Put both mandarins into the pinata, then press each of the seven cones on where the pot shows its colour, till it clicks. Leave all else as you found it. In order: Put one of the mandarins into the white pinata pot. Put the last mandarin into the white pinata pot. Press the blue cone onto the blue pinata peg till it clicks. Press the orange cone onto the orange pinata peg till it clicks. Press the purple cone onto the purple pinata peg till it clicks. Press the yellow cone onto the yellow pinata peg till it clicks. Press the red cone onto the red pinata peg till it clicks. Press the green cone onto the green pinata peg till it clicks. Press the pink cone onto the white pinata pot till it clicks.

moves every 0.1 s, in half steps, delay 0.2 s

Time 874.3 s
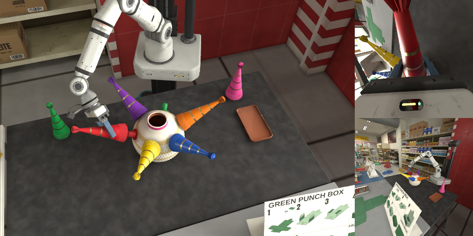C552 R439776438547574452446568550053e449680534

R518510500
R519510504
R521510505
R525512507
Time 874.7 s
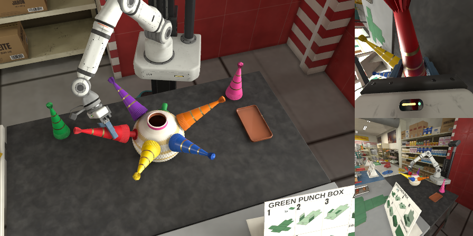C552 R442777438548573451447568551053e450680533

R525514509
R523512507
R519510506
R515508504
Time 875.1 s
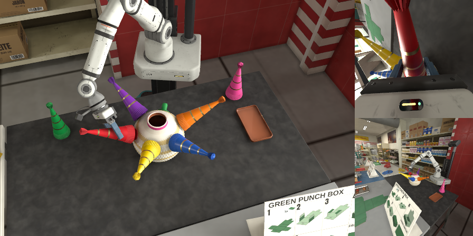C552 R447780439548573451447568550053e452679533

R508504503
hold
hold
R502500500
